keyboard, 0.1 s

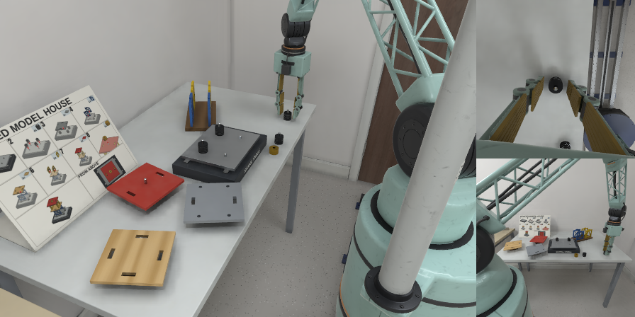R 209 681 1382, 0 100 0, 85 0 -53, 54. Base. Camera 722, 0 55 83, 100 -1 0

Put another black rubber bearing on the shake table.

> f2
